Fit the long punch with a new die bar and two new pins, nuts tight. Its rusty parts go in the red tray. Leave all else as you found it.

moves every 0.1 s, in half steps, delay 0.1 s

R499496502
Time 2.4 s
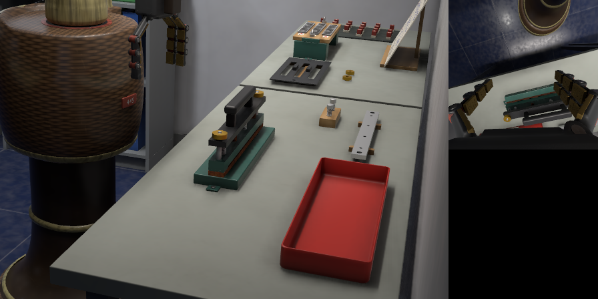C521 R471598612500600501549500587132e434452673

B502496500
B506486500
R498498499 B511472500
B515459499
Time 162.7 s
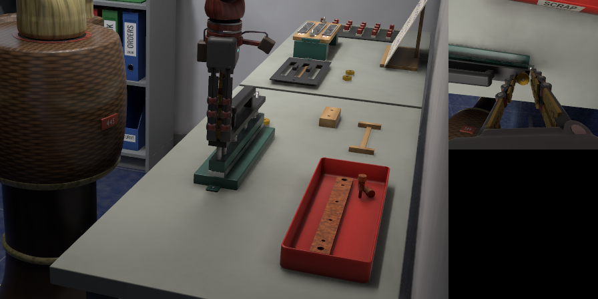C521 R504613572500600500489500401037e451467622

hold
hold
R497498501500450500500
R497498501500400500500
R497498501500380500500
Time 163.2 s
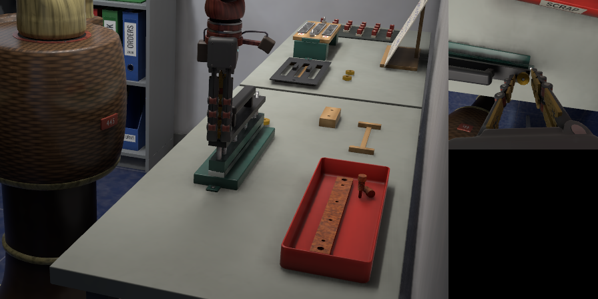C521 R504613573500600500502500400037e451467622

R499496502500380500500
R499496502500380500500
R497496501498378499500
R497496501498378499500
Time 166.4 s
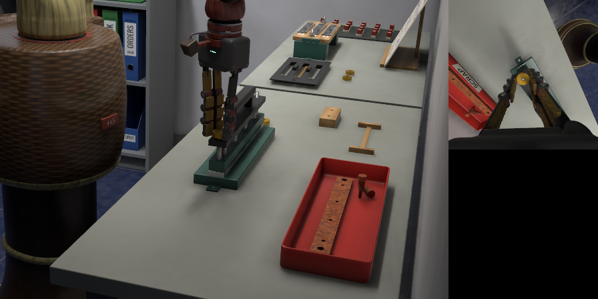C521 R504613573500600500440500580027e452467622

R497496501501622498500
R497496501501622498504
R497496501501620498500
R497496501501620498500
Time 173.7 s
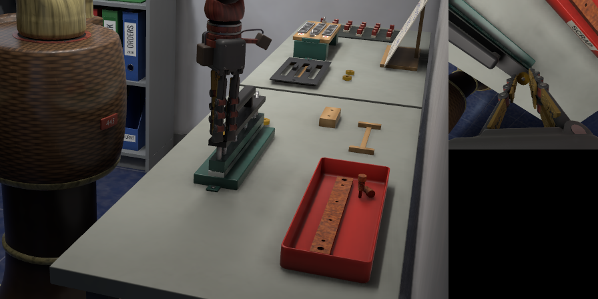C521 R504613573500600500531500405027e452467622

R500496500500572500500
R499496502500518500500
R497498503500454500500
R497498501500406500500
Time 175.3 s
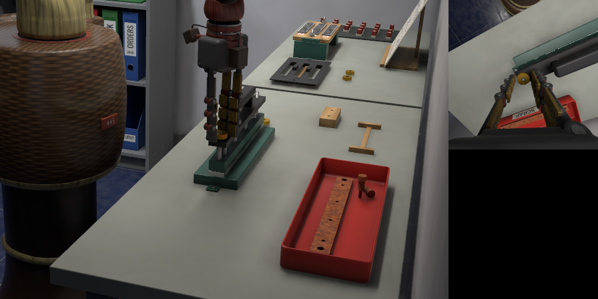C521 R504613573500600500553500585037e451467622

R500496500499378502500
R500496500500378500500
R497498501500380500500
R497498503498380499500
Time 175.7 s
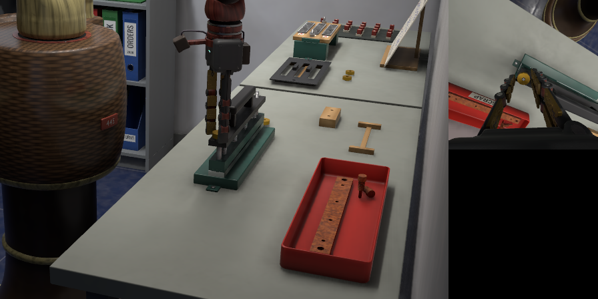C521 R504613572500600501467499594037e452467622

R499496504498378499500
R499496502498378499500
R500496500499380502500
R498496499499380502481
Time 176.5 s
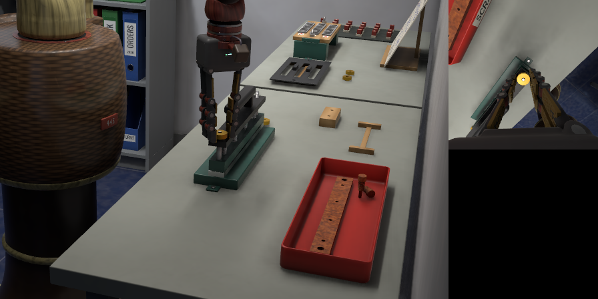C521 R504614573500600500412500453028e452467622

R497496501500546500500
R497496501500594500500
R497496501501616498500
R497496501501620498500
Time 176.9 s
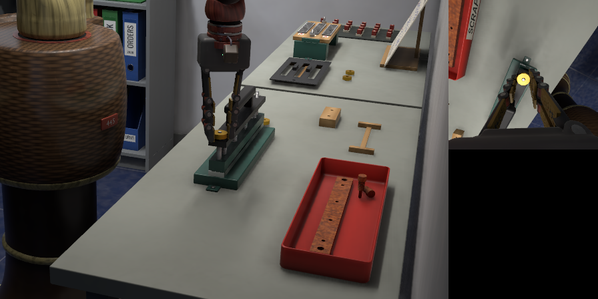C521 R504614573500600500400500492027e452467622

R497496501500620500500
R497496501500620500500
R497496501501620498500
R497496501501620498500
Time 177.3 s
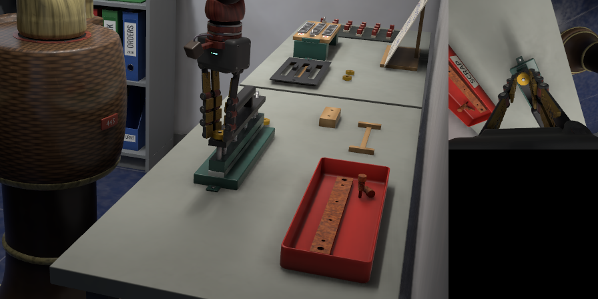C521 R504614572500600500431500572027e452467622

R497496501501620498500
R499496502500620500500
R499496502500620500500
R499496502501618498500
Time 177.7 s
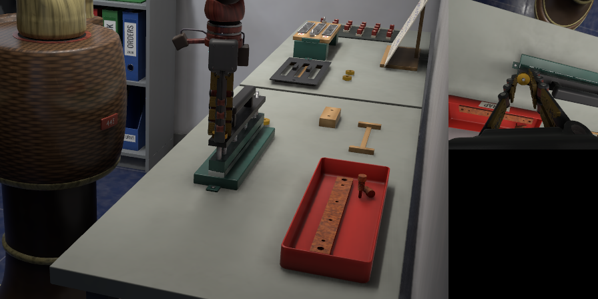C521 R504614572500600500512500599027e452467622

R499494502501618498500
R499494502501620498500
R499494502501620498500
R499494502501612498500
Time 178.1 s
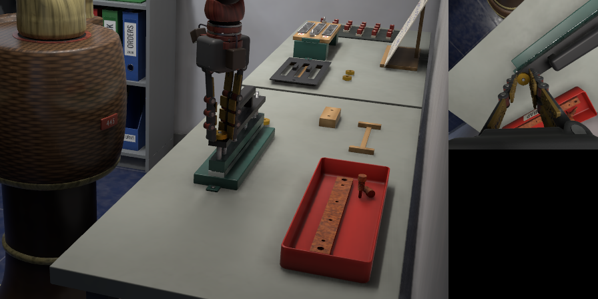C521 R504614573500600500584500555027e452467622

R499494502501572498500
hold
hold
hold
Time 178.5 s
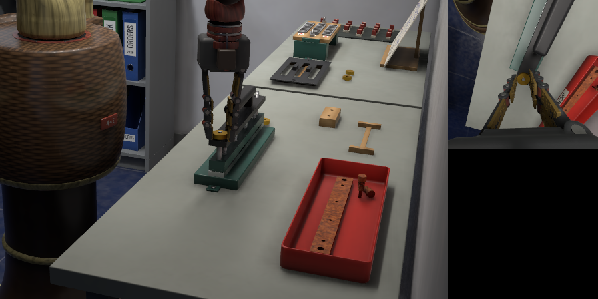C521 R504614573500600500599500515027e452467622

hold
hold
R499492502
hold
hold
R499492502500500500510
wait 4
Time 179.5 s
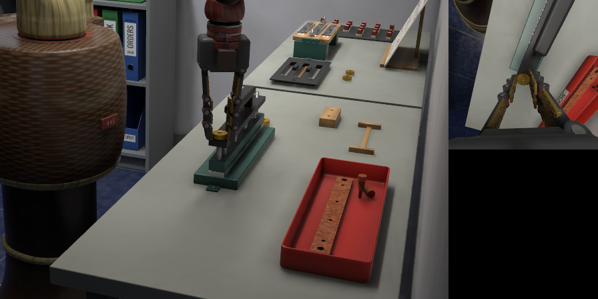C521 R504614573500600500599500515030e452467622

hold
R499480502498490499500
R497464503500468500500
R500444508500440500500
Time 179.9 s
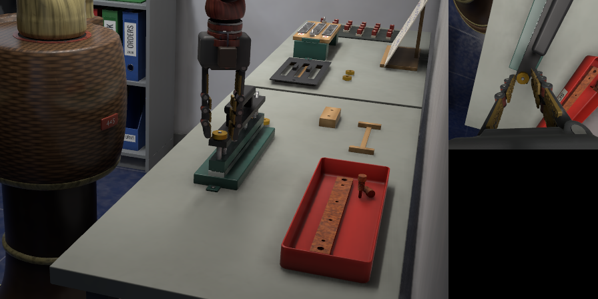C521 R504612573500600500598500518037e451466623

R502430515500414500500
R509438538499396502500
R520464571499390502500
R526488596499388502500
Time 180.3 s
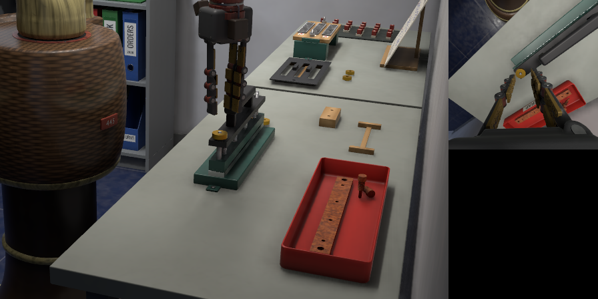C521 R505600576500600500572500569037e447460629

R530498604500388500500
R530498604502388501500
R528498603502388501500
R528498603500388500500
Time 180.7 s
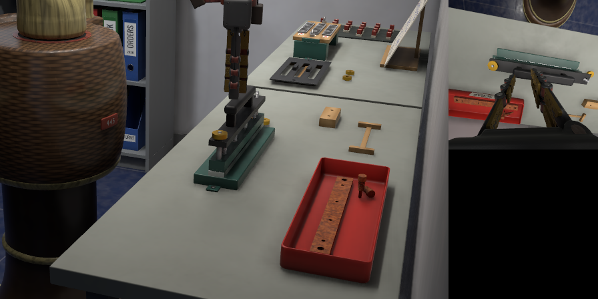C521 R512598597500600500498500600037e448457640

R528498603500390500500
R527498603502390501500
R528498603502388501500
R528498603502388501500
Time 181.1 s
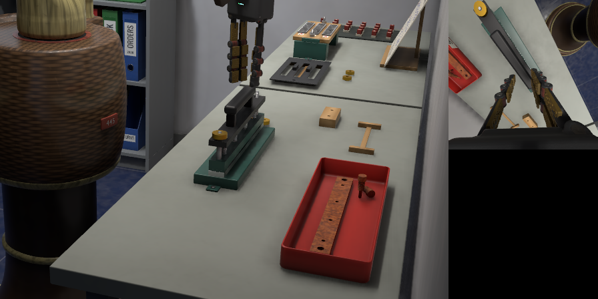C521 R518599619499600499425500567037e449455649

R528498603502388501500
R529498601503388499500
R527498601503388499500
R527500601503390499500
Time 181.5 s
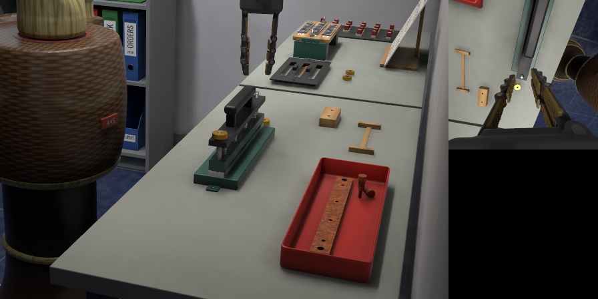C521 R525599641500600499401499490037e452455658

R529502601502390501500
R524524585502408501500
R515562553503442499500
R504592522503472499500
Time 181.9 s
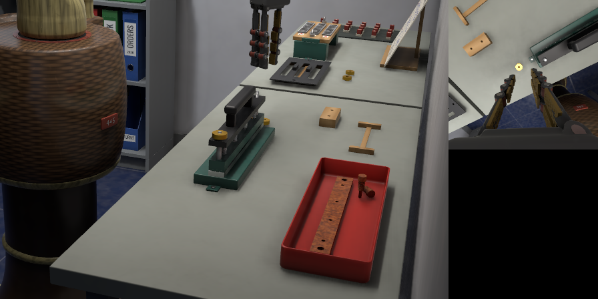C521 R531601662499600499436499423037e457457667

R501598504503490499500
R498584499
R496564499
R496536499
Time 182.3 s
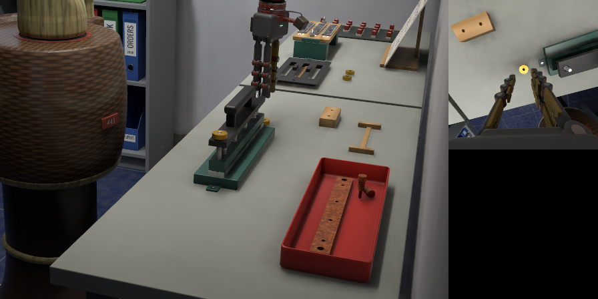C521 R532620665499600500447499415037e468467667

R497514497
hold
hold
hold
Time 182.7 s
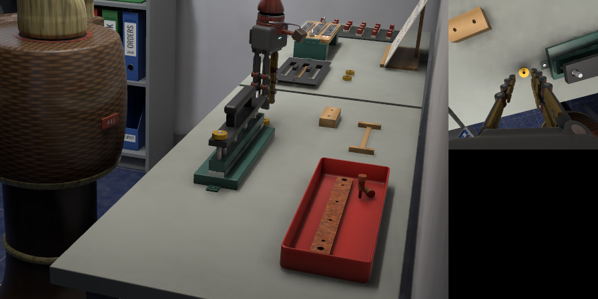C521 R532626665500600500446500416037e471470667

hold
hold
R496498499
R494500498
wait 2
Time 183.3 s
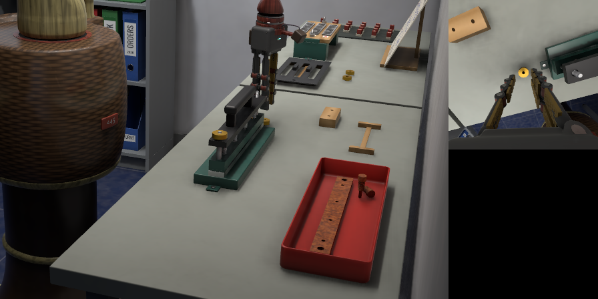C521 R532626665500600500446500416037e471470667

R498496499
R498498499
R498510499500510500500
R498524499500520500500
R498536499500516500500
R498540499501506498481
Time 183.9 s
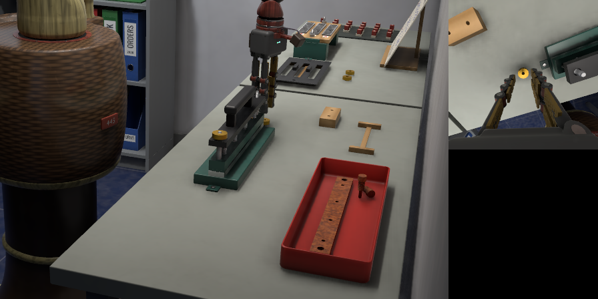C521 R531629665499600500440500420037e473472667

R498534499
R498520499
R496506499
R496500499
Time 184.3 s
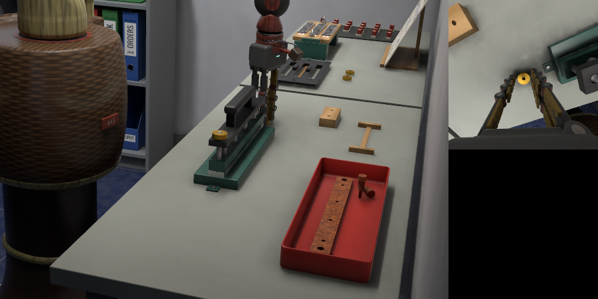C521 R532637665500600500438500421037e477477666

hold
hold
hold
hold
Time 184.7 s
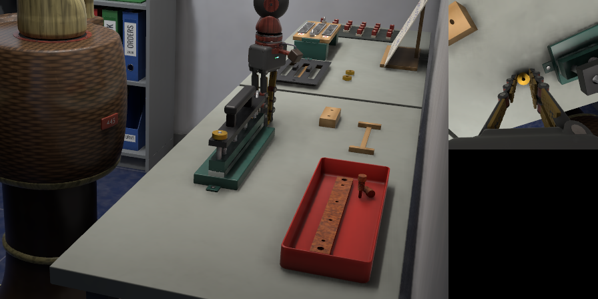C521 R532637665500600500438500421027e477477666

R498478499
R498456499
R498428499
R496412499
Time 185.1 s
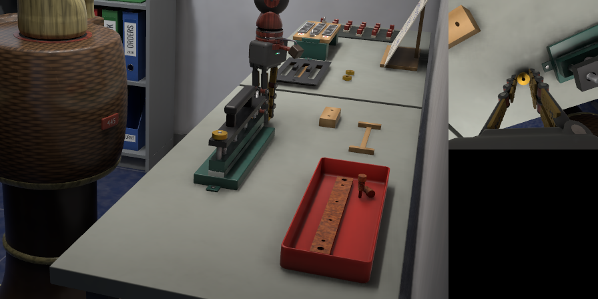C521 R532633665500600500438500421027e475474667

R497402497
R493406487499498502500
R487424460499492502500
R477446432499484502500
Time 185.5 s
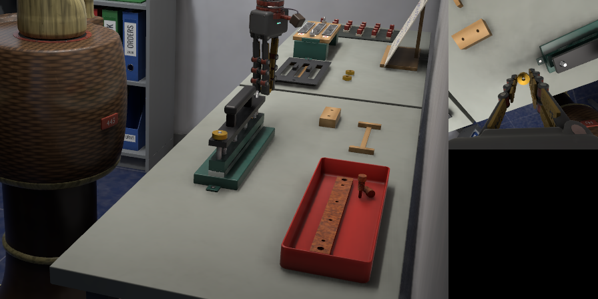C521 R531614664501600500439500421027e464463667

R474466416500482500500
R476478417500482500500
R480494437497486501500
R487504460497490501500
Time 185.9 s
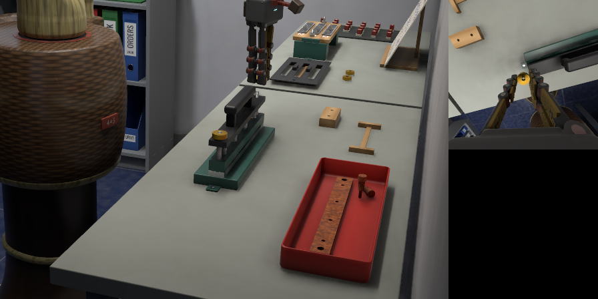C521 R527606648500600501449501414027e457458660

R491506482
hold
hold
hold
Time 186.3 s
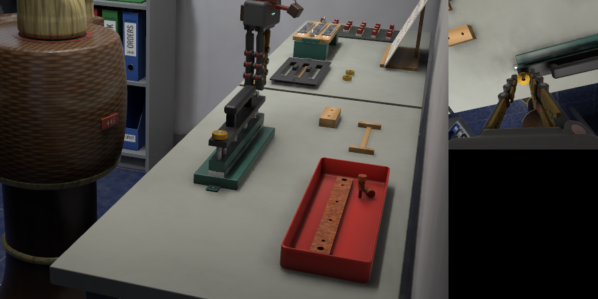C521 R525608643499600500452500412027e457459658

R498498499
R500504500
R500508500
R498508499
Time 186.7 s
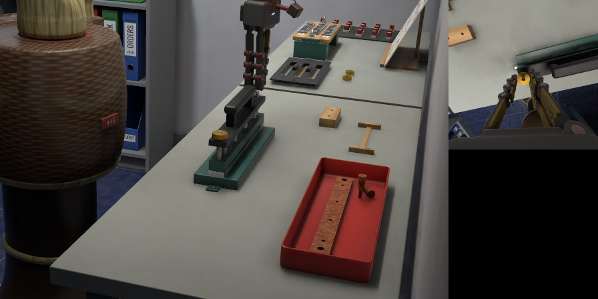C521 R525608643500600500452500412027e458459658

R498506499
R496506499
R496508499
R496508499
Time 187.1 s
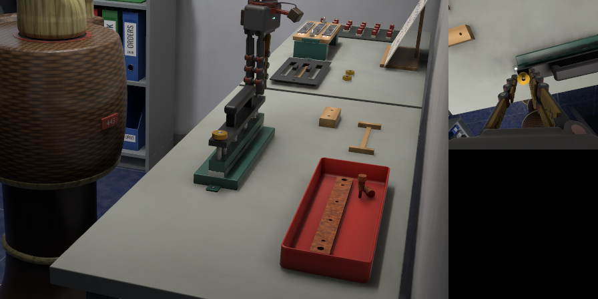C521 R526610643500600500452500412027e459460657

R498506499
Re513498498
hold
hold
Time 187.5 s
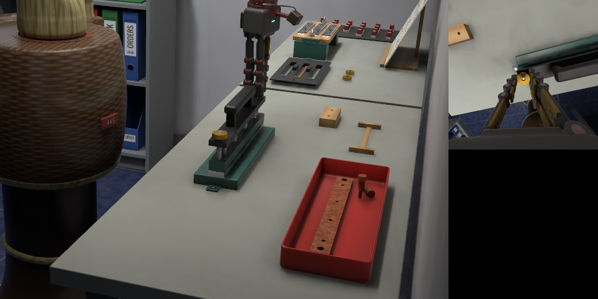C521 R525612643500600500452500412027e460461657

R496500499501548498500
R496500499501598498500
R496500499500618500500
R496500499500620500500
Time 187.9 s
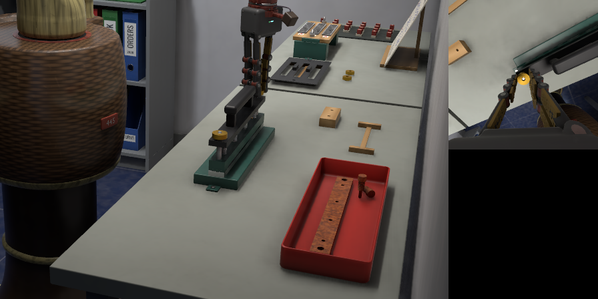C521 R525612643500600500426500433027e460461657

R496500499501622498500
R496500499503622499500
R496500499503622499500
R496500501501622498500
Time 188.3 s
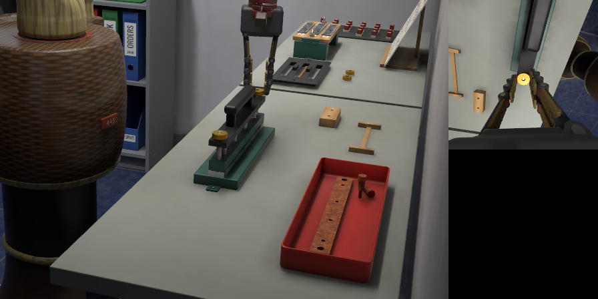C521 R525612643500600500401500515027e460461657

R496500501501622498500
R496500501501622498500
R496500501503622499500
R496500501503622499500
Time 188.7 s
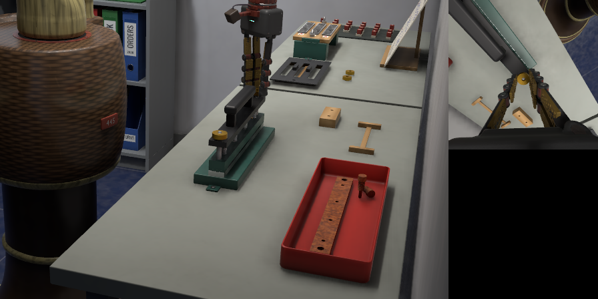C521 R525612643500600500449500586027e460461657

R497500501501622498500
R497500501503622499500
R497500501503620499500
R497500501503620499500
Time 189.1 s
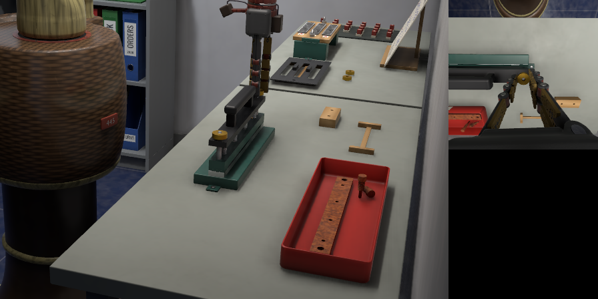C521 R525612643500600500535500594027e460461657

R497500501503622499500
R497500501503622499500
R499500502503622499500
R500500500503622499500
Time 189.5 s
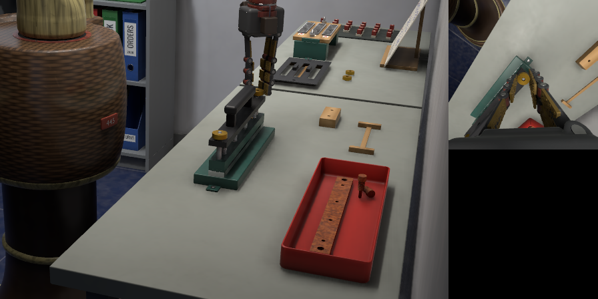C521 R525612643500600500594500533027e460461657

R500500500501622498500
R498500499501622498500
R498500499501622498500
R498500499501622498510
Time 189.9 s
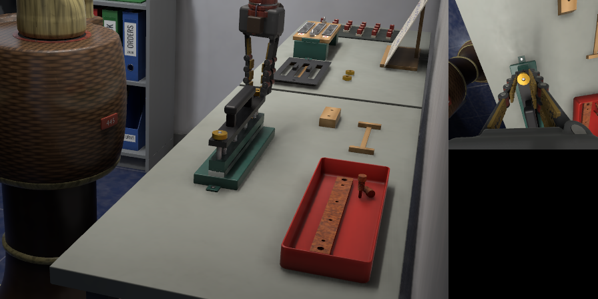C521 R525612643499600500585500448027e461461657

R498500499501620498500
R498500499501612498500
R498500499501572498500
R496498499501520498500
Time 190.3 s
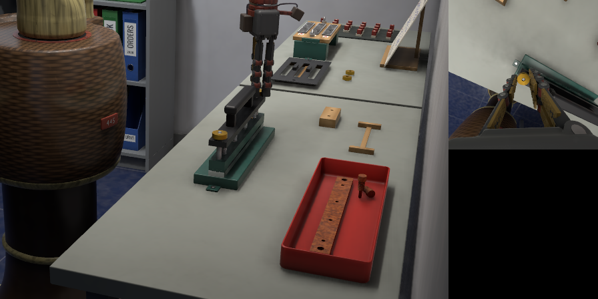C521 R525612643500600500516500401030e461461657

R496496499498456499500
R496496499498406499500
R498496499500384500500
R498496499500380500500
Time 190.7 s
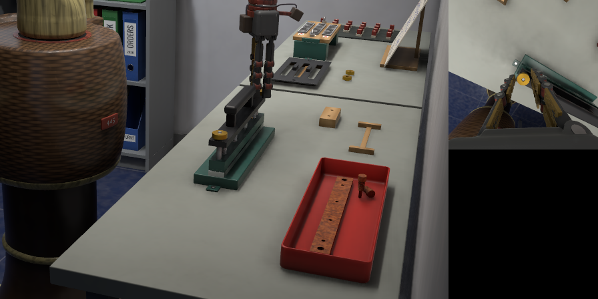C521 R525613643500600500537500407037e460461657

R498498499500380500500
R496498499498380499500
R496496499498380499500
R496496499500380500500
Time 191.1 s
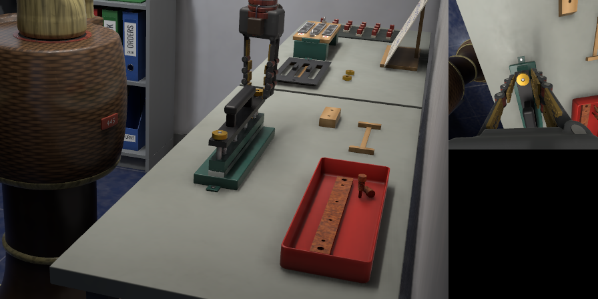C521 R525613643500600500595500470037e460461657

R498496499499380502500
R498496499497380501500
R498496499498380499500
R496498499500380500500
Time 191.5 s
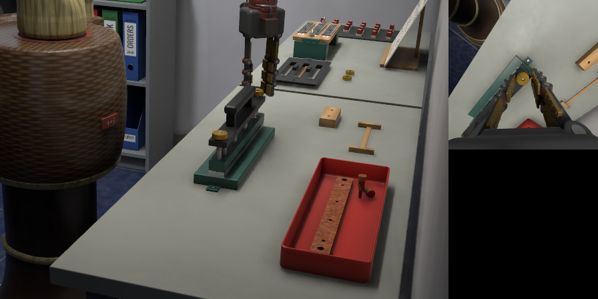C521 R525613643500600500584500555037e461461657

R496498499500380500500
R498496499500380500500
R498496499498380499500
R498496499498380499500
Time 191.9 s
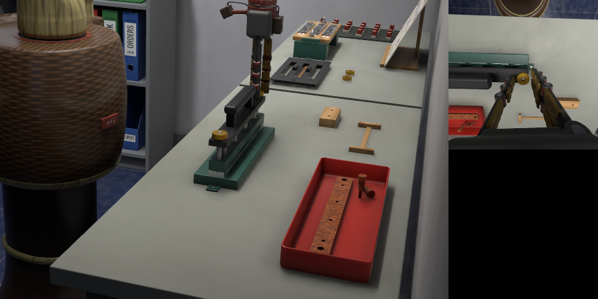C521 R525613643500600500511500599037e460461657

R496498501498380499500
R496496499500380500500
R496496499499380502500
R498496499498380499500
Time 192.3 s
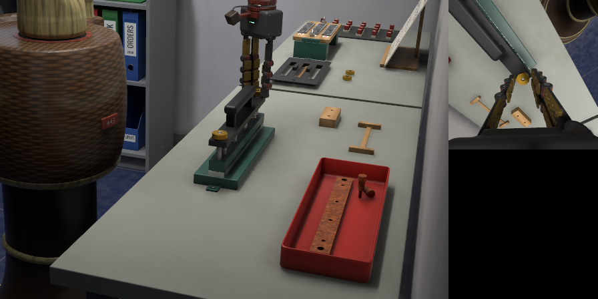C521 R525613643500600500430500571037e460461657

R498498499498378499500
R496496499498380499500
R498496499500380500500
R498496499500380500484
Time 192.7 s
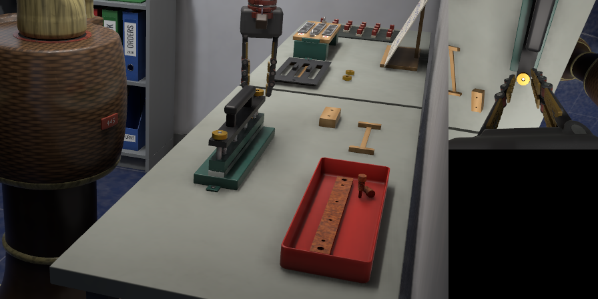C521 R525613643500600500400500490037e460461657

R498498499498380499500
R496498499498388499500
R496496501500428500500
R496496499500482500500
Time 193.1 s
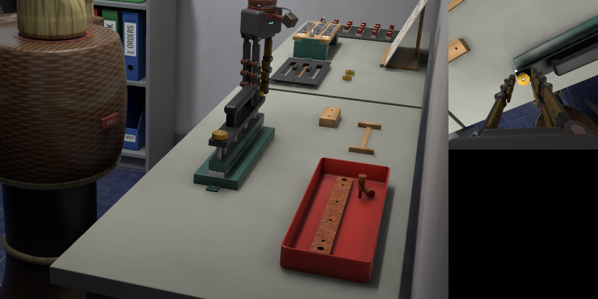C521 R525613643500600500443500418036e460461657

R498496499500546500500
R498496499500594500500
R498496499503618499500
R496496499503622499492
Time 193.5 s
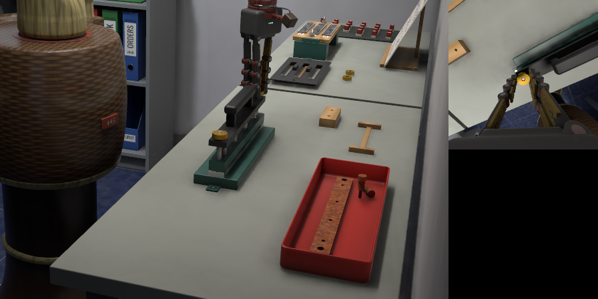C521 R525613643500600500426500433027e460461657

R496496499502622501500
R496496499500622500500
R496496501501622498500
R496496501501620498500
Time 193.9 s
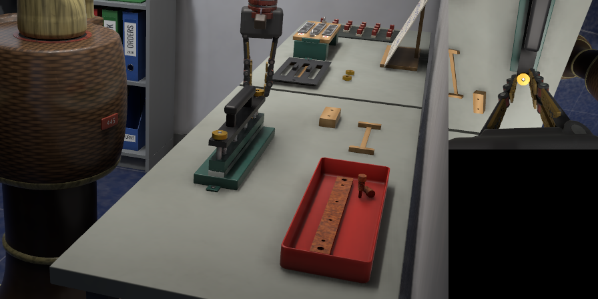C521 R525613643500600500401500516027e460461657

R496496501503620499500
R497496501503622499500
R497496501503622499500
R497496501502622501500
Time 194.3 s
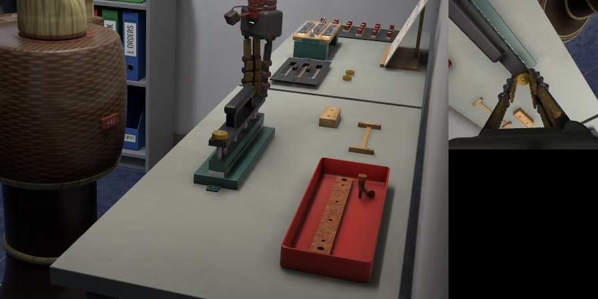C521 R525613643500600500451500587027e460461657

R498496499502622501500
R498496499503620499500
R498496499501620498500
R498496499501622498500
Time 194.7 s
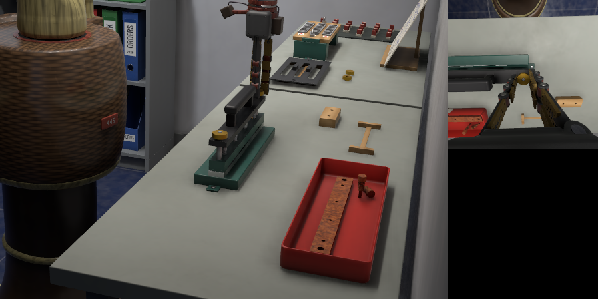C521 R525613643500600500537500593027e460461657

R498496499503622499500
R498496499503622499500
R498496499501622498500
R498496499500622500504
